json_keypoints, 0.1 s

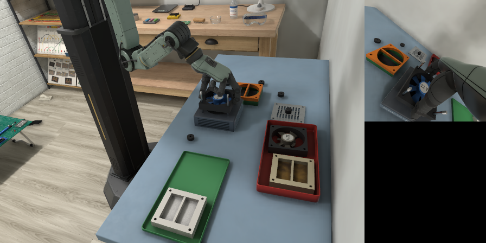R 512 -57 93, 0 0 -100, 99 14 0, 107, tips 19 -9 149, 31 118 150, 8 118 150, -13 52 68. Camera 876 -818 623, -46 66 -60, 86 50 -12
{"arm": {"points": [511.6, -56.4, 213.2, 449.2, -66.0, 93.0, 575.2, -47.9, 93.5], "thumb": [19.3, -8.7, 148.7], "index": [30.8, 117.6, 149.8], "middle": [8.0, 117.7, 150.3], "ring": [-13.4, 51.8, 67.7]}}

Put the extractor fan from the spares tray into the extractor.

{"arm": {"points": [511.2, -56.3, 195.2, 456.6, -65.0, 74.7, 568.1, -49.0, 75.7], "thumb": [21.2, 36.9, 151.6], "index": [29.8, 91.4, 151.9], "middle": [7.2, 94.7, 149.3], "ring": [-13.3, 51.9, 67.8]}}
